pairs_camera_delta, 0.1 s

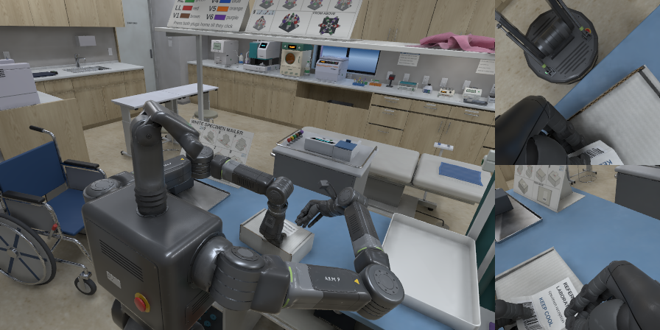R 190 207 1046, -67 70 24, 1 -32 95, 0, tips 15 41 124, 21 51 126, 4 50 125, -13 51 122, -28 53 109. L 99 242 1053, 35 43 83, 56 -81 18, 0, tips 15 -38 124, 21 -49 125, 4 -52 124, -13 -48 122, -28 -59 109. Base. Camera 788, 4 -89 -45

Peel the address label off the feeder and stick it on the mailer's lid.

R: position x=+0 y=+0 z=+1 rotation rx=-0.2 ry=-0.3 rz=+0.5 thumb thumb_x=+1 thumb_y=+3 thumb_z=-1 index index_x=-1 index_y=-3 index_z=-1 middle middle_x=+0 middle_y=+0 middle_z=+0 ring ring_x=+0 ring_y=+0 ring_z=+0 little little_x=+0 little_y=+1 little_z=+0 | L: position x=+0 y=-1 z=+0 rotation rx=-0.9 ry=-0.2 rz=-1.3 thumb thumb_x=+0 thumb_y=-5 thumb_z=-1 index index_x=+0 index_y=-1 index_z=+0 middle middle_x=+0 middle_y=+1 middle_z=-1 ring ring_x=+0 ring_y=+0 ring_z=+0 little little_x=+1 little_y=+0 little_z=+0 | base forward=+0 left=+0 turn_left=+0.0
